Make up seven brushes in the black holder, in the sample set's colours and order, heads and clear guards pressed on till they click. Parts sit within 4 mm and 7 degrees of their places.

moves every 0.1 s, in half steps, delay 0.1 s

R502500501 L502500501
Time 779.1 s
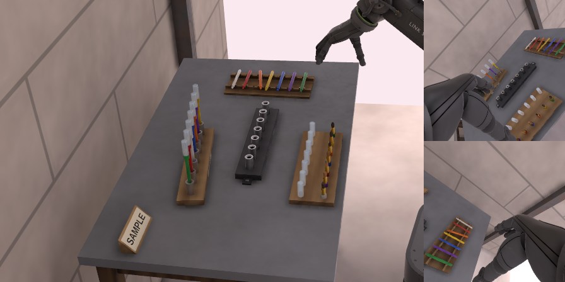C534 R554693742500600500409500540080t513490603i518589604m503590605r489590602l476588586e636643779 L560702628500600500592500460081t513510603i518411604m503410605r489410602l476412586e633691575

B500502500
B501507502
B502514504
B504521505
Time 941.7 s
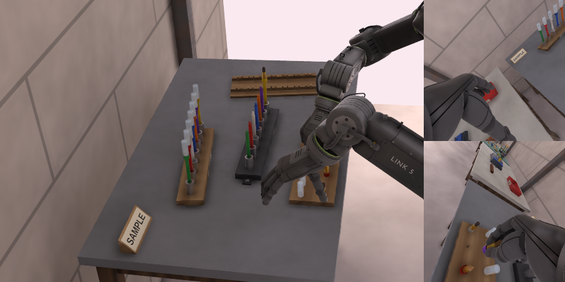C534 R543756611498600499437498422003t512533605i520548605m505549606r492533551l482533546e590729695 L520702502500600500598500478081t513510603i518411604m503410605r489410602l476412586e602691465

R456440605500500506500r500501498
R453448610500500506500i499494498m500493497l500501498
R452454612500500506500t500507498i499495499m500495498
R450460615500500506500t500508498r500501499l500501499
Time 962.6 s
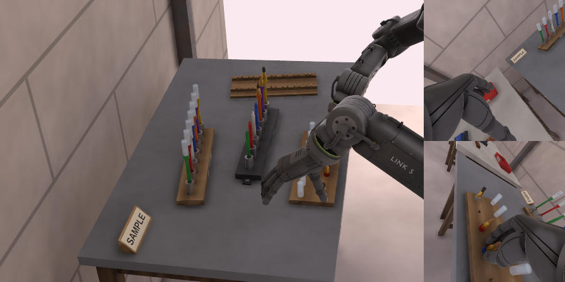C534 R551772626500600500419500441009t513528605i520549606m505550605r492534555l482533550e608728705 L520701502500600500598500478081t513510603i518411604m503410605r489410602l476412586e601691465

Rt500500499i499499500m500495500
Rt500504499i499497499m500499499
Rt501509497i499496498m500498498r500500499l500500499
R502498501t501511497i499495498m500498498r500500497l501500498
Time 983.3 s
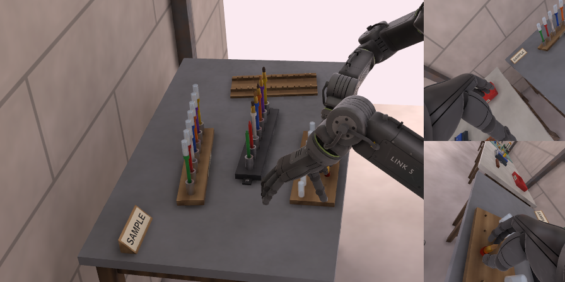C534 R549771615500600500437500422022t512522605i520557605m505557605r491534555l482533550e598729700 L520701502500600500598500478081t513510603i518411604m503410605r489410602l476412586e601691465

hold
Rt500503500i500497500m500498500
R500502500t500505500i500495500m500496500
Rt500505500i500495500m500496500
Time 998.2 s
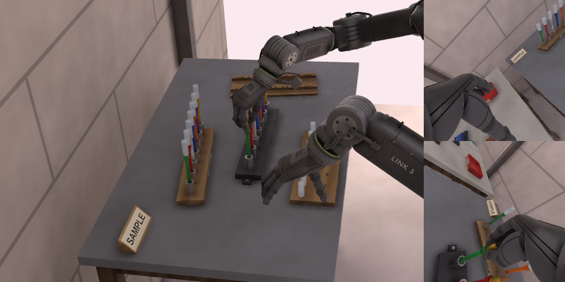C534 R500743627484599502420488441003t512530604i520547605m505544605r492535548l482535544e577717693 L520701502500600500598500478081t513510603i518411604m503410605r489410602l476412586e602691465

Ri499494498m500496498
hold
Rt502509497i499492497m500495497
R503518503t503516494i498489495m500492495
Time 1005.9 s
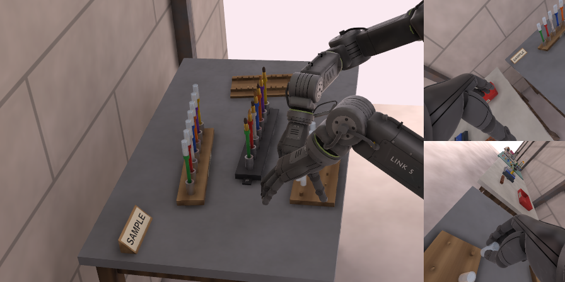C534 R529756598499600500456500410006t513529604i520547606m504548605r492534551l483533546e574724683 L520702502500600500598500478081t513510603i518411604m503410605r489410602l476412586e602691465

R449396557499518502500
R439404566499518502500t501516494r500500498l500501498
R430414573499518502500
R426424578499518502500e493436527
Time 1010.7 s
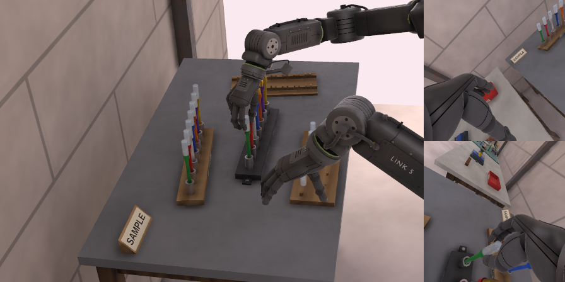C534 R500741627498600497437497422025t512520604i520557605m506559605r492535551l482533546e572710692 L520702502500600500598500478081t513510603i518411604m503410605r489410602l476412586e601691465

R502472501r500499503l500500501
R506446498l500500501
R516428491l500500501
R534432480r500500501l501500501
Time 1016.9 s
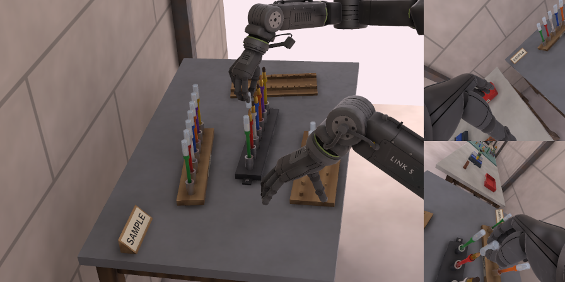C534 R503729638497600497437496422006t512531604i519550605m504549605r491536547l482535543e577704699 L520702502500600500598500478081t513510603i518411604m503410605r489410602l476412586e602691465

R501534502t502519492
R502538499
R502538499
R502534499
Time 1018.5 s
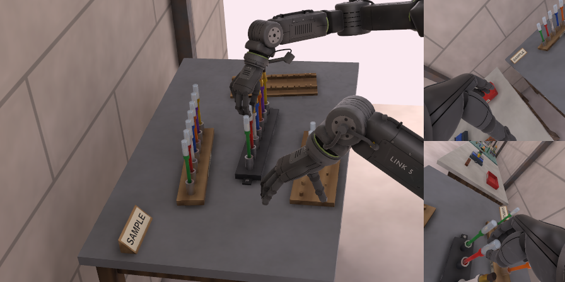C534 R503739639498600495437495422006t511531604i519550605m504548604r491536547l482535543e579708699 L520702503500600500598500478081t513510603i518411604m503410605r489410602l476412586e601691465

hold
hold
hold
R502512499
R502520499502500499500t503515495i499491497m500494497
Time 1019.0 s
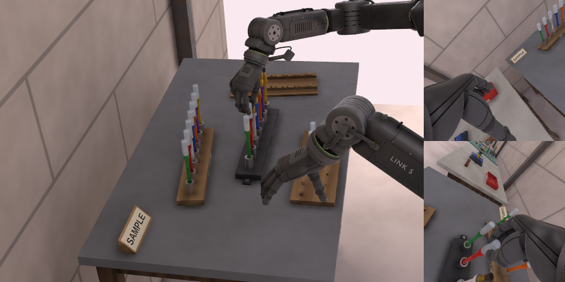C534 R503738639498600495437495422006t511531604i519550605m504548604r491536547l482535543e578708699 L520701503500600500598500478081t513510603i518411604m503410605r489410602l476412586e601691465

R502520499t501505498i500497499m500498499
Rt500499500i500501500m500501500
Rt500499500i499501500m500502500
Rt500498500i499502500m500502500
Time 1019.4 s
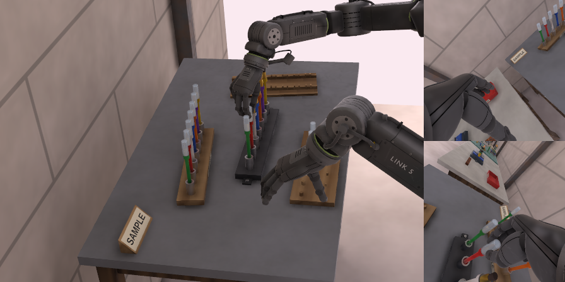C534 R503740639498600496437496422008t511529604i520552605m504549604r491536547l482535543e578709698 L520701502500600500598500478081t513510603i518411604m503410605r489410602l476412586e601691465

Rt500498500i500502500m500503500
Rt501494500i500506500m500507500r500499501l500500501
Rt501493500i500507500m500507501l501498502
Ri500504500r500500504l500499503
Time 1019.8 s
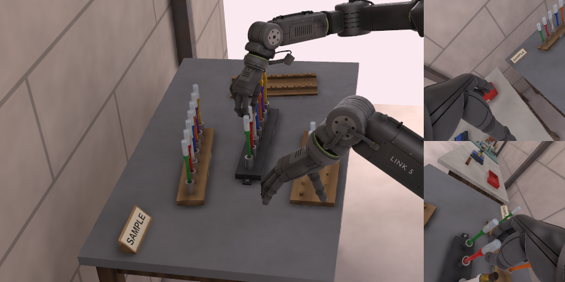C534 R503741639498600496437496422017t511525604i520556605m504554604r491535547l482535543e578709698 L520702502500600500598500478081t513510603i518411604m503410605r489410602l476412586e601691465

Ri500501500r500499503l501498504
R502496501t501499500m501501500r500499506l500499505
R502474501
R504446499r500500504
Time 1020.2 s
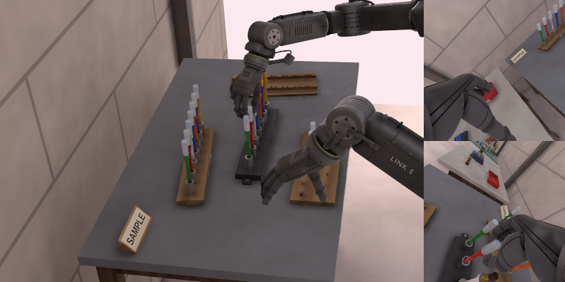C534 R503740639498600496437496422024t512521604i520558605m505557605r491534553l482532548e578709698 L520702502500600500598500478081t513510603i518411604m503410605r489410602l476412586e601691465

R516428491500504500500
R534432480499506498500r500500501l501500501
R557472466501512498500
R577522455501516498500
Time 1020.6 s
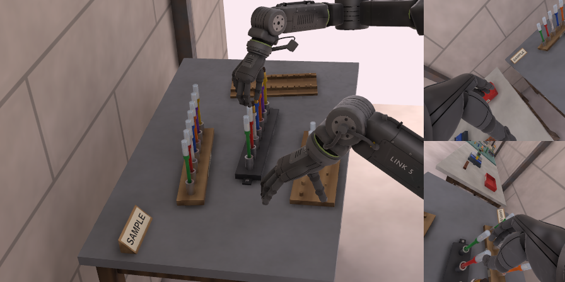C534 R506729637498600496435496424024t513521604i520558605m505558605r492534555l482532550e578705700 L520702502500600500598500478081t513510603i518411604m503410605r489410602l476412586e601691465

R585560448501518498500
R585578448501518498500
R584586449501518498500
R580592452501520498500
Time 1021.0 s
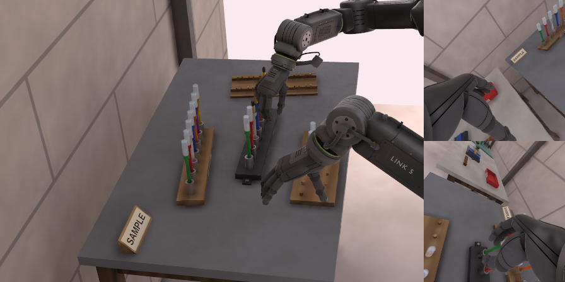C534 R520739628499600498428498431024t513521604i520558605m505558605r492534555l482532550e582709702 L520701502500600500598500478081t513510603i518411604m503410605r489410602l476412586e601691465

R575592455502518499500e522548490
R568590459502516499500
R553582467502512499500
R539570477
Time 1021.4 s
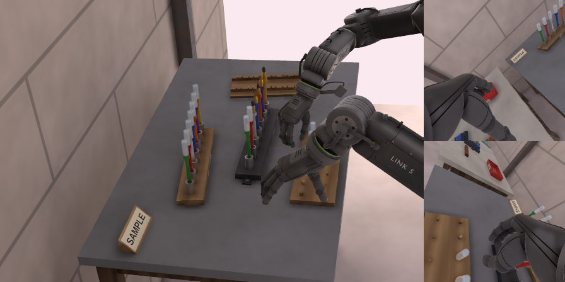C534 R532754620499600500420499439024t513521604i520558605m505558605r492534555l482532550e587717701 L520701502500600500598500478081t513510603i518411604m503410605r489410602l476412586e602691465

R524546487
hold
R504508499
hold
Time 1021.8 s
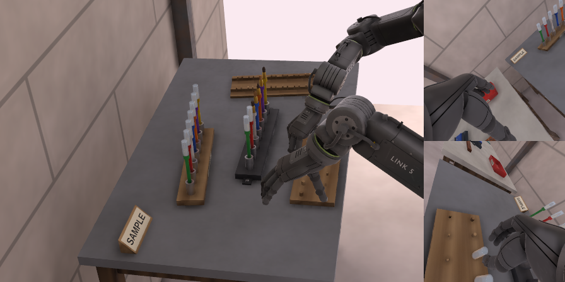C534 R536762618500600500419500441024t513521604i520558605m505558605r492534555l482532550e589723699 L520701502500600500598500478081t513510603i518411604m503410605r489410602l476412586e602691465

hold
hold
R500520500
R500538500
R502546501
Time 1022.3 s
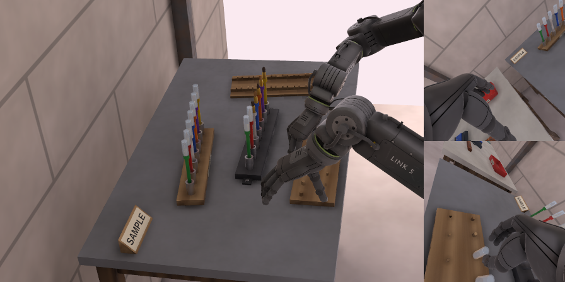C534 R536764618500600500419500441024t513521604i520558605m505558605r492534555l482532550e589723699 L520701502500600500598500478081t513510603i518411604m503410605r489410602l476412586e602691465

R502540501500500500500
R502528501
hold
hold
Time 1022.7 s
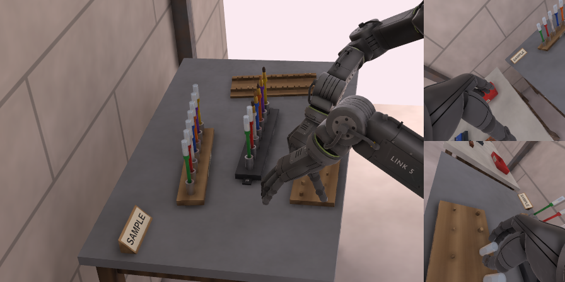C534 R536770618500600500419500441024t513521604i520558605m505558605r492534555l482532550e591726698 L520701502500600500598500478081t513510603i518411604m503410605r489410602l476412586e602691465

Rt500501500i500498500m500498500
Rt500503500i500496500m500495500
hold
Rt500503500i500496500m500495500
Rt500503500i500496500m500495500
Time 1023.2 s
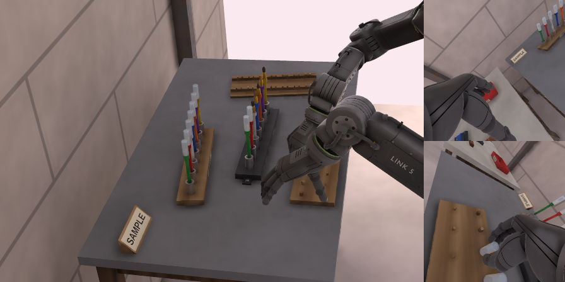C534 R536770618500600500419500441019t513523604i520555605m505554605r492534555l482532550e591726698 L520701502500600500598500478081t513510603i518411604m503410605r489410602l476412586e602691465

Ri500496500m500495500
Rt500503500i500496500m500495500
Rt500503500i500496500m500495500
Rt500499500i500496500m500499500
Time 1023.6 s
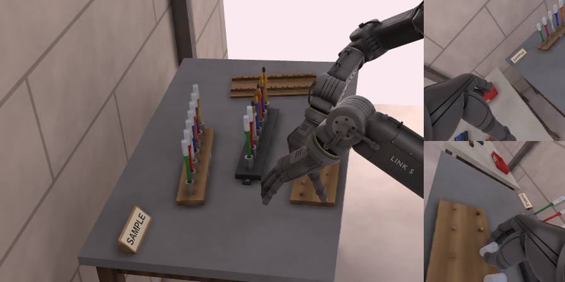C534 R536770618500600500419500441011t513525604i520551605m505548605r492534555l482532550e591726698 L520701502500600500598500478081t513510603i518411604m503410605r489410602l476412586e602691465

Rt499500500i501500500m500499499
Rt500507498i500498499m499496498r500500499l500501499
Rt501515496i499495498m499493497r500500497l500500498
R502498501t502518494i498492497m499492496
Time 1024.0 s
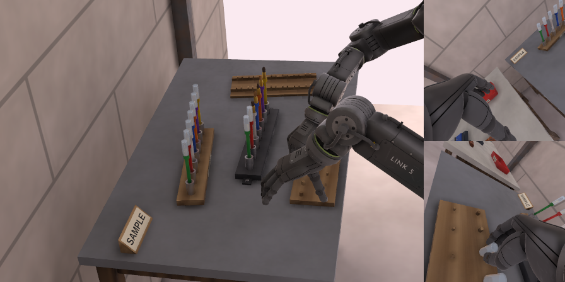C534 R536770618500600500419500441010t512525604i520549605m505547605r492534555l482532550e591726698 L520702502500600500598500478081t513510603i518411604m503410605r489410602l476412586e602691465

R502478499m500492496l501500498
R501454502i498491496m500491496r500500498l501501498
R494422508500494500500i498490496m500492496r500500498
R486400518501490502500r500500498l500500498
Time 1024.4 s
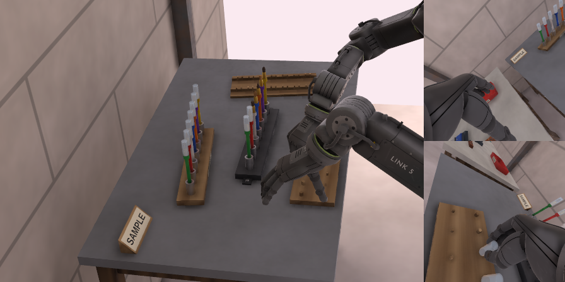C534 R536767618500600500419500441006t513528604i520549605m505545605r492534552l483533547e590725698 L520702502500600500598500478081t513510603i518411604m503410605r489410602l476412586e602691465

R471388531499486502500m499494497r500500498l500500498
R460390544499484502500e483426529
R447396556499482502500r500500498l500500498
R437404565499482502500
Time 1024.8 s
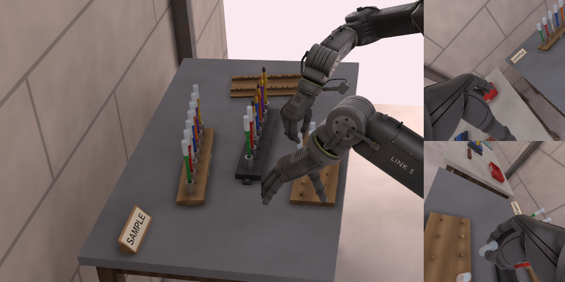C534 R531749623499600500424499435005t513529604i520549605m504544604r492534550l482533545e587715702 L520702502500600500598500478081t513510603i518411604m503410605r489410602l476412586e602691465

R429414573499482504500
R426424578499482504500i498489496m501496498r500501499l500501499
R423436583499482504500
R424450580499484502500
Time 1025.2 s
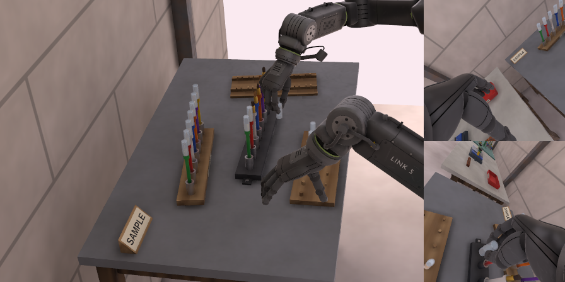C534 R519733634497600499431497427005t513529604i520549605m504544604r492534548l482533544e586705706 L520702502500600500598500478081t513510603i518411604m503410605r489410602l476412586e602691465

R432474572499490502500
R447496558499494502500r500501499l500501500
R468506535
R486506516
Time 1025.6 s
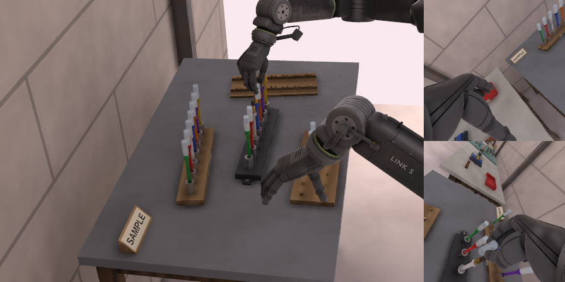C534 R507727647497600497437496422005t513529603i520550605m506544604r492535548l482534543e583702705 L520702503500600500598500478081t513510603i518411604m503410605r489410602l476412586e602691465

hold
hold
hold
R502508499t501518493i497487494m499494497
R499516498r499501500
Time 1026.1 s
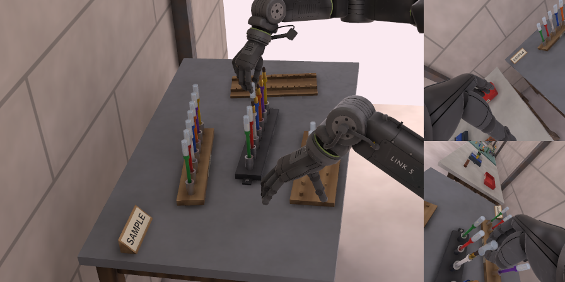C534 R505728649496600497437495422005t513529603i520550605m506544604r492536547l482535543e583702704 L520702502500600500598500478081t513510603i518411604m503410605r489410602l476412586e602691465

R499524498t502519492i497486494m499493497
R500528500
R502534501
R502538501t503519493
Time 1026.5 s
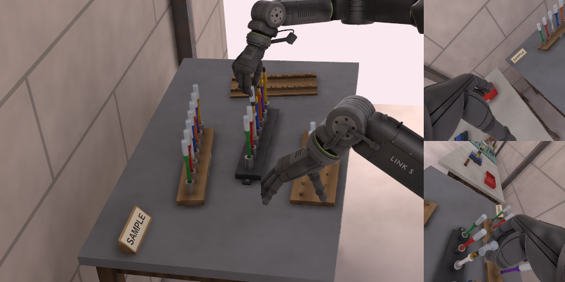C534 R505731649496600498437495422004t512529603i519549605m505543605r491536547l482535543e583704704 L520702502500600500598500478081t513510603i518411604m503410605r489410602l476412586e602691465

R502536501500500500500
R503534503
R501530504
R502528506
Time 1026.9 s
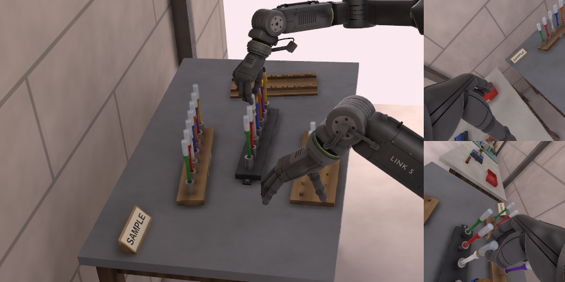C534 R505737649496600498437496422004t512529604i519550605m504543605r491536547l482535543e584706704 L520701503500600500598500478081t513510603i518411604m503410605r489410602l476412586e602691465

R501524504
R503524503
Ri498485494m500496498
R501514502i498484494m500499500
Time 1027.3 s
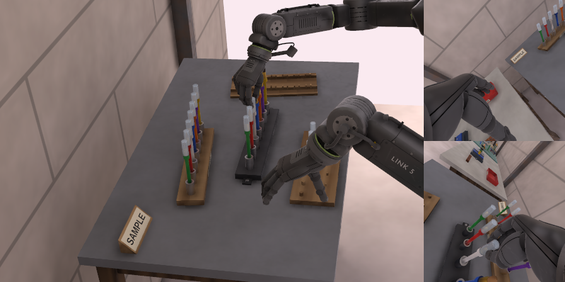C534 R505740650496600497437495422002t511530603i519550605m504540603r491536547l482535543e584708704 L520701502500600500598500478081t513510603i518411604m503410605r489410602l476412586e602691465

R501502502m501501501
R501490502i495483493
R502482501
R502478499t508512496i495484493m500501500
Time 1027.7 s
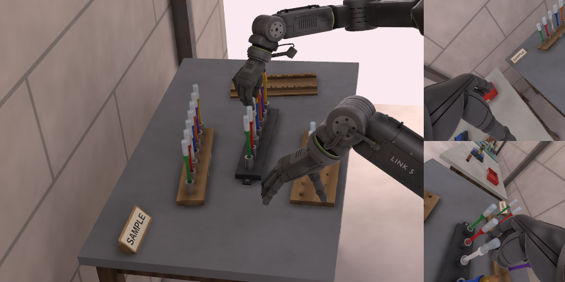C534 R505741650496600497437496422000t509533602i522549606m505540604r491536547l482535543e584708704 L520702502500600500598500478081t513510603i518411604m503410605r489410602l476412586e602691465

Rt508509497i497485494m500503501r500500499
Ri497485494
Rt507509497i496487495m499497498
hold
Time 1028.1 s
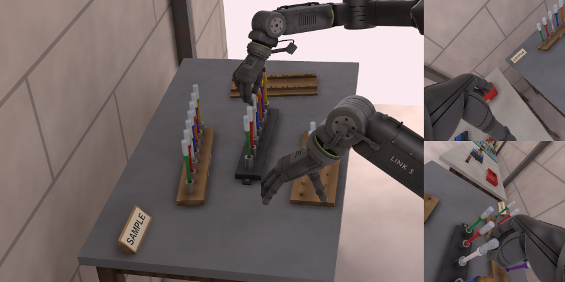C534 R505738650496600498437496422002t511531603i520550606m505542604r491536547l482535543e584707704 L520701502500600500598500478081t513510603i518411604m503410605r489410602l476412586e601691465

hold
hold
R501510502499500498500
R499518504499500496500t503509497i499490496
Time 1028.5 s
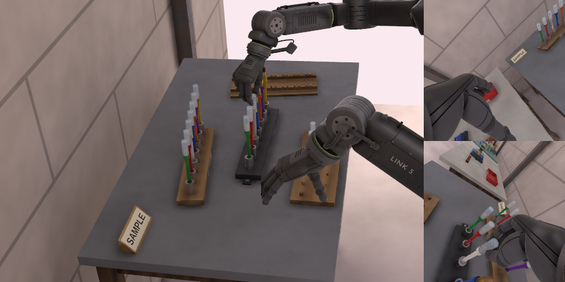C534 R505738650496600498437496422002t512530604i520550606m504539602r491536547l482535543e584707704 L520701503500600500598500478081t513510603i518411604m503410605r489410602l476412586e602691465

R499518504t501503499i500497499
Rt500499500i500501500m500501500
Rt500499500i499501500m500502500
Rt500498500i499502500m500503500
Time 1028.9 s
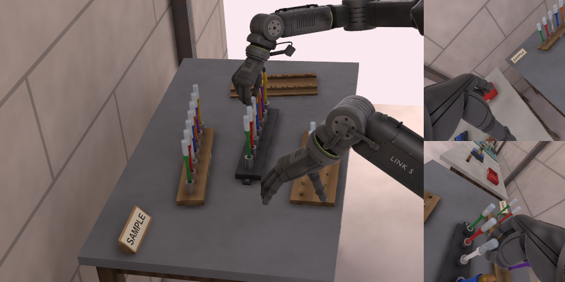C534 R504740650498600497437496422004t512528604i520551606m504539602r491536547l482535543e584708703 L520702503500600500598500478081t513510603i518411604m503410605r489410602l476412586e602691465

Rt500498500i499502500m500503501
Rt501494500i500505499m500508501r500499501l500500501
Rt501493500i500506499m500514502l500500502
Rt501495500m501513502r500498505l501498504
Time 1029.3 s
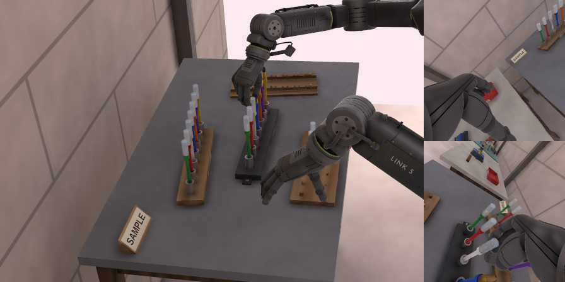C534 R504740650498600497437496422013t512524604i519555605m504545603r491536547l481535543e584708703 L520702503500600500598500478081t513510603i518411604m503410605r489410602l476412586e602691465

Ri500502500m501510502r500499504l501497504
R502496499l501499504e499490502
R502472499t500500501r500500502l500500503
R506446498
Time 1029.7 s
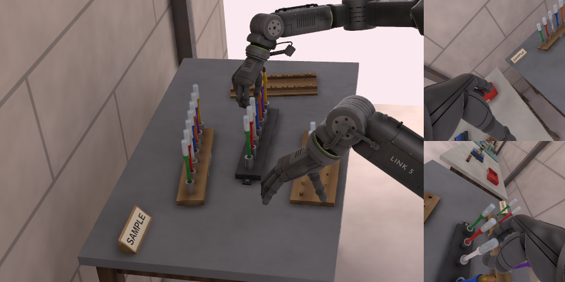C534 R504740650498600497437496422024t513521604i519558605m505557605r491534552l482533548e584707703 L520701503500600500598500478081t513510603i518411604m503410605r489410602l476412586e602691465

R518430491500502500500r500500502
R536434480500506500500
R559474465501512498500r500500502
R578522452501516498500
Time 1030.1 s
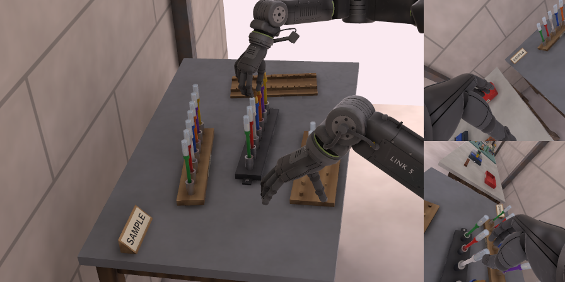C534 R508729648498600497435496424024t513521605i519558605m505557605r491534554l482533550e584703705 L520702502500600500598500478081t513510603i518411604m503410605r489410602l476412586e602691465

R587560448501518498500
R587578446501518498500r500500501
R585586448501518498500
R582592449499518498500
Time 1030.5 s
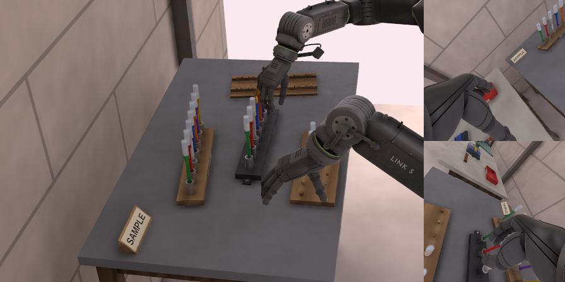C534 R522739639499600499427498431024t513521605i519558605m505557605r491534555l482533550e590706708 L520701503500600500598500478081t513510603i518411604m503410605r489410602l476412586e602691465

R577592455499518498500
R568590459499516498500
R555582467501512498500
R541570475e514534490
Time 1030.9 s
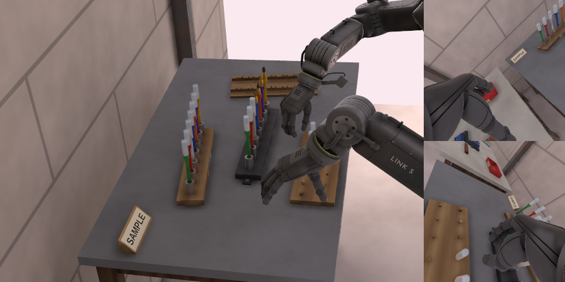C534 R534754631500600500421499439024t513521605i519558605m505557605r491534555l482533550e595714708 L520701503500600500598500478081t513510603i518411604m503410605r489410602l476412586e602691465

R525548485e509520494
R511524495500502500500e504508499
R504508499
hold
